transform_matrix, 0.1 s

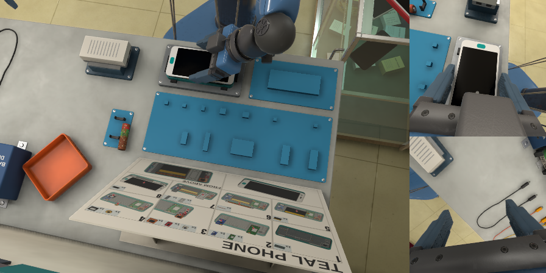R 520 -271 1046, 8 5 -100, 97 -25 7, 94. L 382 127 892, 16 -70 -70, -97 -23 0, 79. Base. Camera 698 357 1620, -20 -19 -96, -41 91 -9
right matrix: 0.244 0.966 0.083 0.520 0.967 -0.249 0.051 -0.271 0.070 0.068 -0.995 1.046; gripper: 0.094
left matrix: 0.161 -0.974 0.159 0.382 -0.679 -0.226 -0.699 0.127 0.716 0.005 -0.698 0.892; gripper: 0.079
base: 0.000 0.000 0.000

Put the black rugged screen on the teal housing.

right matrix: 0.244 0.966 0.084 0.520 0.967 -0.249 0.051 -0.272 0.070 0.068 -0.995 1.046
left matrix: 0.160 -0.974 0.159 0.383 -0.679 -0.226 -0.698 0.127 0.716 0.004 -0.698 0.890; gripper: 0.078
